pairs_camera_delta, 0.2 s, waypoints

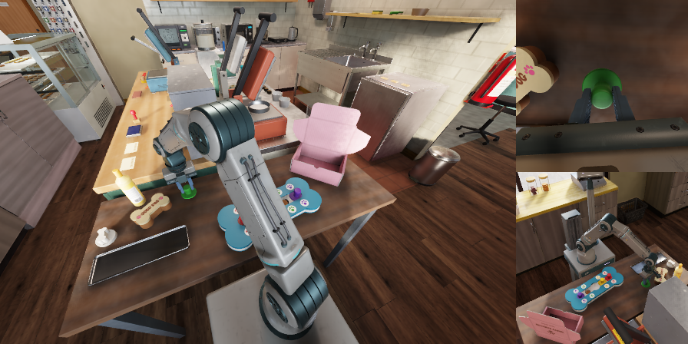R -302 69 731, 0 72 70, 87 -34 35, 29. Base. Camera 638, 0 -72 -69

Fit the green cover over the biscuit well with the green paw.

position x=+38 y=-18 z=-26 rotation rx=-0.1 ry=+0.0 rz=-0.1 grip=-29 | base forward=+0 left=+0 turn_left=+0.0
